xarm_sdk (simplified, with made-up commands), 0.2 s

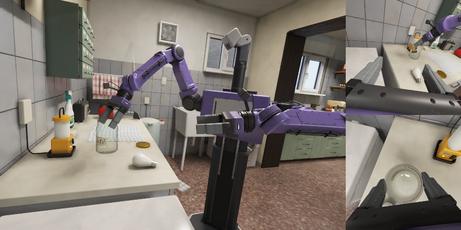R 547 -438 186, 51 -15 -84, -28 -96 0, 81. L 543 -33 256, 30 -94 -19, -95 -32 7, 94. Camera 1074 127 373, -88 -43 -17, -45 89 9
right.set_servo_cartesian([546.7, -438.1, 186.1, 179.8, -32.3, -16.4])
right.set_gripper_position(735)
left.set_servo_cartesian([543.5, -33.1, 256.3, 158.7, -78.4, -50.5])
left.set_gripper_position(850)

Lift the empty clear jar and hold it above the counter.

right.set_servo_cartesian([574.6, -383.3, 199.7, 180.1, -32.7, -3.3])
right.set_gripper_position(633)
left.set_servo_cartesian([572.0, -65.4, 217.9, 175.0, -77.6, -67.8])
